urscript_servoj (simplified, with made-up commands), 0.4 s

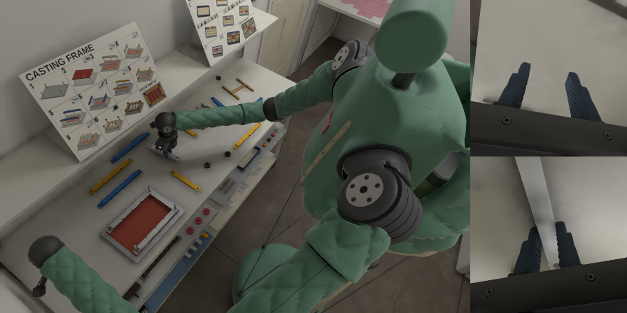R joints 19 30 -31 94 34 -95 45, 710 -271 849, 0 0 -100, -29 -96 0, 19. L joints 41 39 -47 80 53 -89 -79, 844 359 935, 0 0 -100, 96 -28 0, 46. Torso joints 941. Base. Camera 389 625 2027, 1 -63 -78, -98 -15 12
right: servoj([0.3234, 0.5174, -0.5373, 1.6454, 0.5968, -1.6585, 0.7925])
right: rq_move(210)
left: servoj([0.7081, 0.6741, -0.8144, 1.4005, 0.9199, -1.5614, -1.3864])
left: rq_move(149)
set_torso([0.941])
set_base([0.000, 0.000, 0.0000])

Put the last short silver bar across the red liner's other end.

right: servoj([0.3501, 0.4422, -0.5830, 1.7189, 0.5431, -1.7449, 0.9117])
right: rq_move(255)
left: servoj([0.7075, 0.6733, -0.8148, 1.3984, 0.9192, -1.5596, -1.3873])
set_torso([0.943])
set_base([0.000, 0.000, -0.0001])
